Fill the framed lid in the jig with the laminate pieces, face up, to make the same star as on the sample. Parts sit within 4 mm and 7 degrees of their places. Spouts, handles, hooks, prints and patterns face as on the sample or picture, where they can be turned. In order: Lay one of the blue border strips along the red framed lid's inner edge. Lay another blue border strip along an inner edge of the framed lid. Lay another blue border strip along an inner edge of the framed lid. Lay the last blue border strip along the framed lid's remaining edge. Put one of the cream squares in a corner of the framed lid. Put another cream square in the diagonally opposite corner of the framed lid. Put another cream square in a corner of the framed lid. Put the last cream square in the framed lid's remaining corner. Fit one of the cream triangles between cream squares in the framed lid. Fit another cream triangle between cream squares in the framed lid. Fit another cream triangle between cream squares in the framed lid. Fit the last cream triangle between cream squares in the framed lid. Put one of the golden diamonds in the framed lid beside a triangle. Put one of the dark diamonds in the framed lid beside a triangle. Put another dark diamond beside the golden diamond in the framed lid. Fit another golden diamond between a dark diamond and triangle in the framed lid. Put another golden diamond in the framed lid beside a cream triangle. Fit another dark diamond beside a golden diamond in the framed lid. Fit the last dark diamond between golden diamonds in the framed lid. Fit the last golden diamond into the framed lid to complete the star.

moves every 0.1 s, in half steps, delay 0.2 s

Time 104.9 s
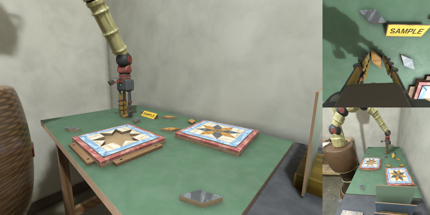C513 R452557474500600499573500432044e418407414

hold
hold
hold
hold
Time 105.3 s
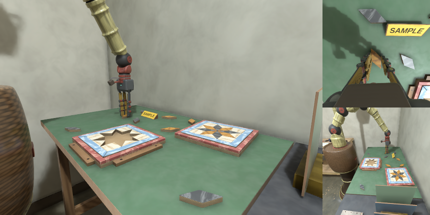C513 R451556474500600500573500432031e418407414

hold
R501494498
R501486498
R499474496
R499458481500504500500
R500448463500508500500
